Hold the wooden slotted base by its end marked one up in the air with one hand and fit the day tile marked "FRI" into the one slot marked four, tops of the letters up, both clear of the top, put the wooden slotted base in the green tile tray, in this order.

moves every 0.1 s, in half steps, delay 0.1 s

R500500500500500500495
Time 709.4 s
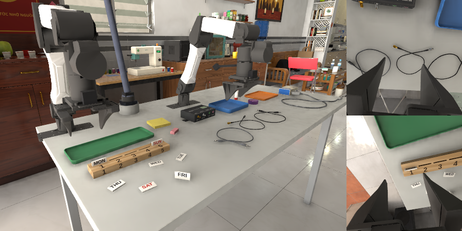C520 R443557377499600503581499558075 L563558463499600500581501559075

R516504497498494496500
R542512491495486490491
R567520482493478482500
R589524476489472479491
R598526474486468475500
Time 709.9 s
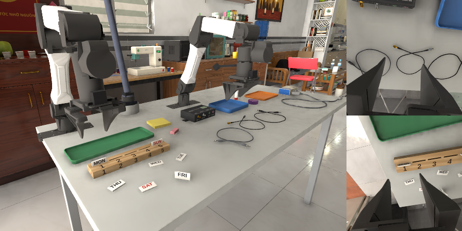C520 R451559376506600500575496566052 L563558463499600500581501559075

R601526475484466473491
R599524476484466473500
R597520476484468475491
R599520476484468475500
R599524478484466473493
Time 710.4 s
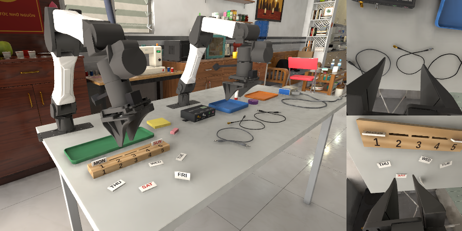C520 R473564371527596492555492583034 L563558463499600500581501559075

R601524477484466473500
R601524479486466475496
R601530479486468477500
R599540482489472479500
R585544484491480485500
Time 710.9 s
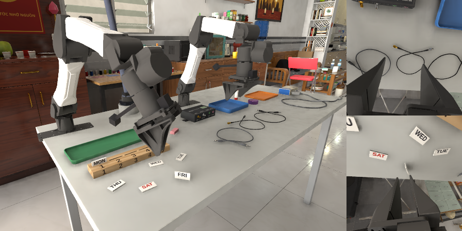C520 R495569366547588491530494595023 L563558463499600500581501559075

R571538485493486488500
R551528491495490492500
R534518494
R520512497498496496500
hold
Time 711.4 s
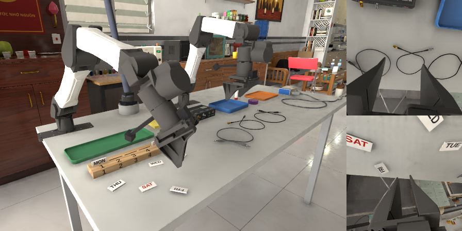C520 R506575364553585492522495597023 L563558463499600500581501559075

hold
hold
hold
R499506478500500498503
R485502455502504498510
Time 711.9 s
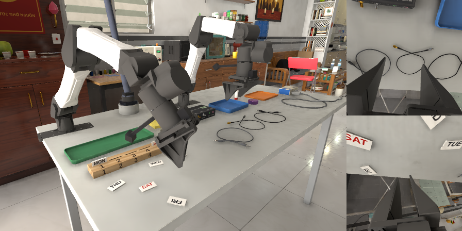C520 R506575363553584491523496597023 L563558463499600500581501559075

R480492437502504496500
R475488425500506494503
R477502421497506492500
R479526431498504494500
R483548455500502498500
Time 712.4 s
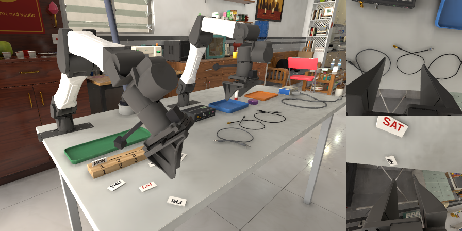C520 R501572348557581487528496596036 L563558463499600500581501559075

R488554477502500500500
R491542487
R497530492
hold
hold
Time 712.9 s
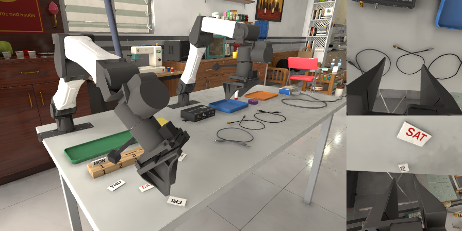C520 R499578343557581487529496596036 L563558463499600500581501559075

R506538506502500502500
R511552511502502504497
R507556508
R505548508
R505542508
R502540506
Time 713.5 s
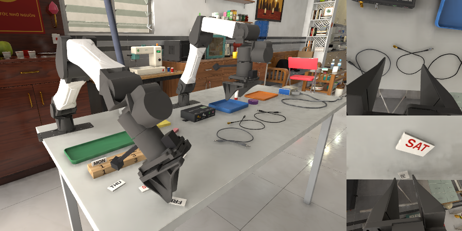C520 R500583344557581486529496595033 L563558463499600500581501559075

R502536504
R500536506
R500536504
R500538504
R500538504504502504467
hold
R503536508504500502500
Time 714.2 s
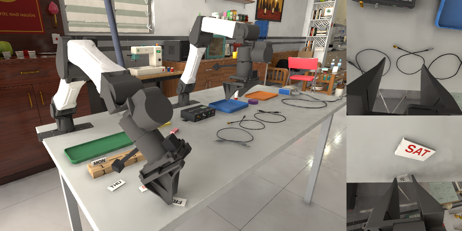C520 R501585344557581486530496595021 L563558463499600500581501559075

hold
hold
hold
R499490518502494502500 L485494489494506504500
R502446528496488496500 L470490478489512509493
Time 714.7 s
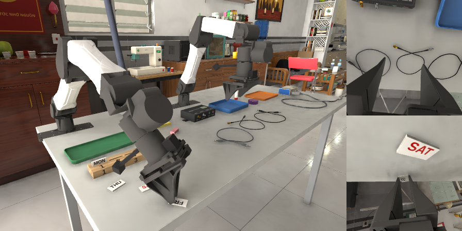C520 R501585343558580485529497596019 L563558463498600500581501558075

R499414542491480493500 L454486471485516511500
R497398550485474489500 L442484466483520513495
R494408561479468485500 L436480464479520515500
R490432569477464483500 L436480466479520517496
R487460577477464485500 L436480466479520517500
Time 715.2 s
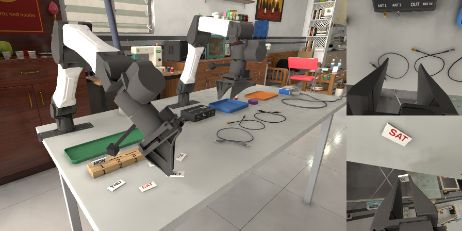C520 R500571354565576489511505599019 L551557456486599490587517546059

R487476577479464487500 L436482464481520517495
R483482577479464489500 L436482466481520517500
R483480575479462487500 L438482466479520517495
R485478575479462487500 L441486460479520517500
R487474577477462485500 L441492456479520517496
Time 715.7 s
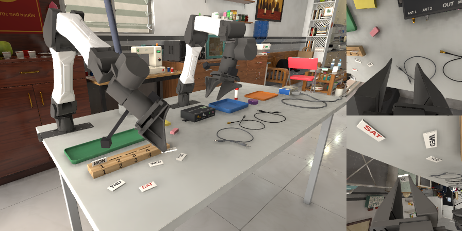C520 R495568372573569498483520596019 L537554448469593481589536530049

R489470579477464485500 L439490458481522517500
R489470579477464485500 L441490460481522517495
R487472579477462485500 L441492460481520519500
R485476579479462487500 L441496460481520519496
R485478579479464487500 L441494460481520519500
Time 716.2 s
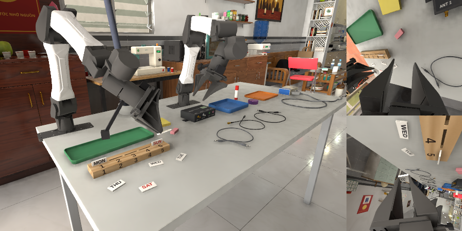C520 R492564390578562510459539583019 L522551441452584475585552509036

R487480577479464487500 L441490462481520517495
R485480577479464485500 L443488462481520517500
R485480577479462485500 L441488462481520517497
R481482581479462487500 L440492464481520519500
R477484584479462489500 L436496466481520519500
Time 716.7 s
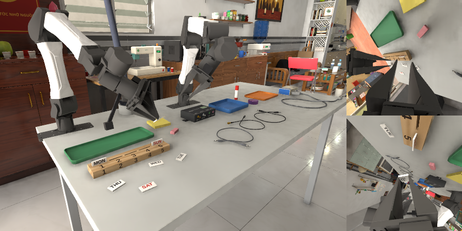C520 R488561408578558523442555560019 L509548434436572473576563489028

R475488584481464491500 L430500476483518517500
R477492578483466491500 L429502487485514517500
R478496566486470493500 L437510494491512515500
R479498551490476497500 L452504499493508511500
R484500535494486498500 L468496498492506507500
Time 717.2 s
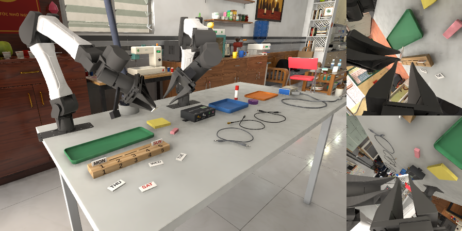C520 R484558424575556535434567534019 L494549430424560475565571474028

R489502523498492500500 L482496499
L490492501
L492492501
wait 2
L484496507498500504495
L475500512500498506491
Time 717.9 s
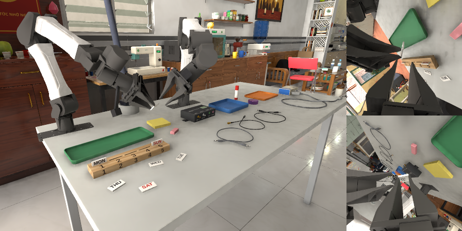C520 R483557427574556537433568530019 L491550429423559475564571471028

L471504516501498508500
L473504514
L479506511498500502500
L484504507498500498500
L490502505
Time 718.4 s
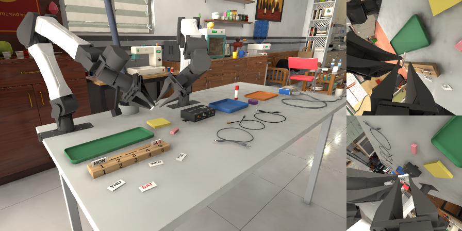C520 R483557427574556537433568530019 L487554432422557475562574474019

hold
L496496502
hold
L498494502496498498481
hold
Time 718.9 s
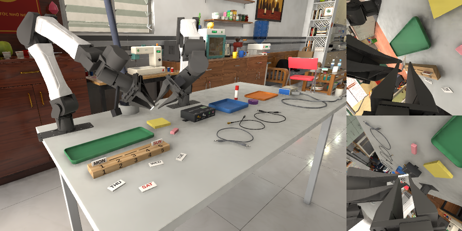C520 R483557427574556537433568530019 L486555432422557476562574474019

hold
hold
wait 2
R494502506498498500510
R494502506498498500509
hold
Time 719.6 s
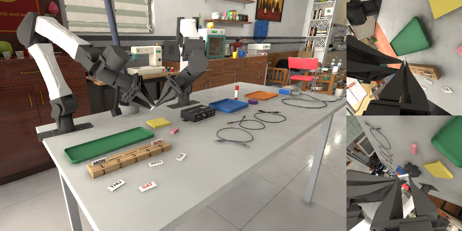C520 R483557427574556537433568530027 L485555432422557475562574474002

hold
R490492499
R481472489498500496500
R468462476500504498505
R459462457504508504500
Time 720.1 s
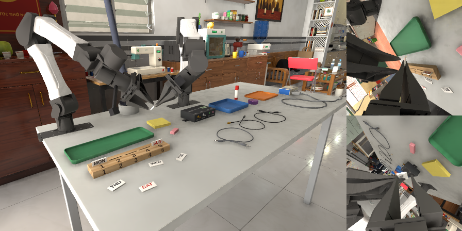C520 R480556427574556537433568530028 L485555432422557475562574474002

R458480447507512514506 L496496498496504494500
R464508444510516523500 L492500495493510488500
R470528442512520531507 L488496493489516481500
R469534432514522535500 L485494491486520475500
R467530428514522533507 L486496495486524471500
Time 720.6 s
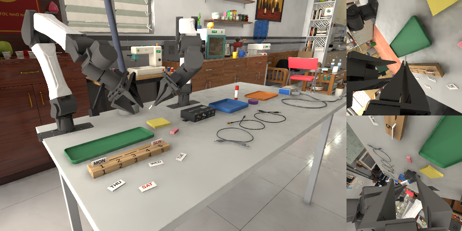C520 R471557414568567532428553544046 L484554432425562477566567466002

R465526428514522531500 L486498499488524471500
R462526432514522533507 L486498501488524469500
R464524434514524533500 L488496499486524469500
R466524436514524531507 L488492497484526469500
R466524436514522531500 L488490497486524469500
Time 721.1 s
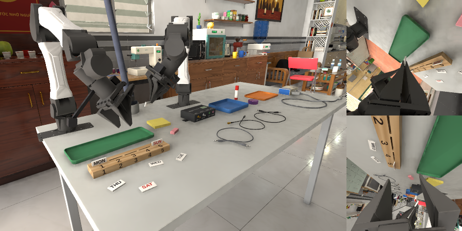C520 R463563397554579528428527564067 L481551431438576481571544445002

R464524436514522531505 L486492499486524469500
R462526432514522531500 L486494499486524469500
R461534430512520529503 L486494499486526469500
R463546426512516527500 L488494497486526469500
R468548436509512521500 L490494495488522473500
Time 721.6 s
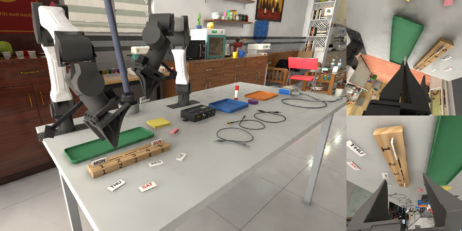C520 R455570381539587529436504577075 L477548431455587480565518426002

R475540448507508516500 L492496495490518477500
R480528463503504510500 L494500496493512484500
R486518477502502506500 L496502500497508490500
R491510487
L498504500
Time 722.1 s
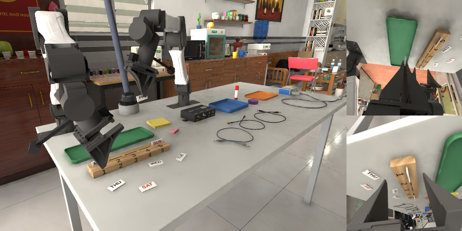C520 R451576372533589530440495580075 L476546430464591478559504419002

hold
hold
R500508504498496502494
R503514512496494502490
R497534516500494504500
R493546514502496506500
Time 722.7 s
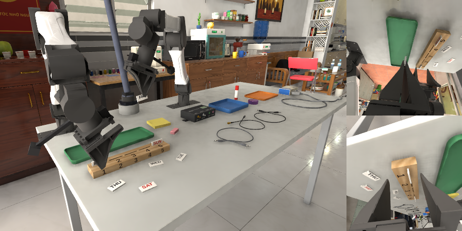C520 R452578372533590530439495579065 L476546430464591479559504419002

R496542506502498504500
R498534502
R498528502
hold
R498518502
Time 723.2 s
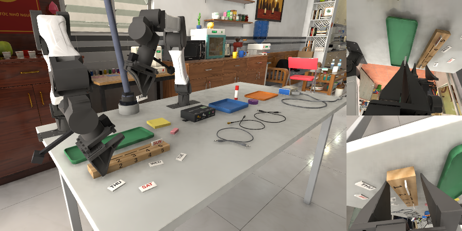C520 R451584374531590531439494579065 L476546430464591479559504419002

R498518502502498502473
hold
hold
hold
hold
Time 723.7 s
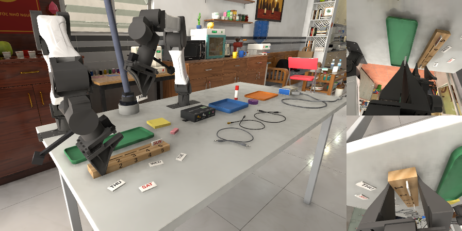C520 R451584374531590531439494579048 L476546430464591479559504419002

hold
R500478502498498500500 L498504498498502498500
R504442502496498498500 L500506496494502498500
R499416520496500498500 L506514494494500498500
R499402542496502496500 L514516497496498498500
R499414572495504492500 L510512499
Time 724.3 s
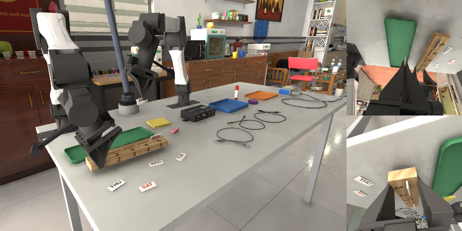C520 R449577377529590532439492579048 L476550429465591478559503419002

R496440598499506490500 L510508497
R488462619 L510508495
R485468615504504496500 L510508493494498500500
R490474593500504496500 L510506495
R494482569498504496500 L508504495
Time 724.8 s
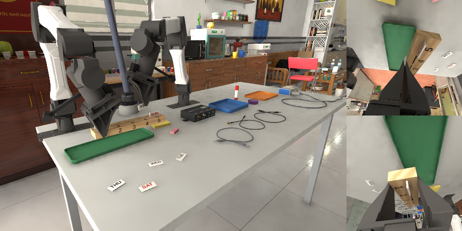C520 R446567399531590530441494580048 L477555429465591478559503420002

R501490540
R503492522
hold
hold
R509492507
hold
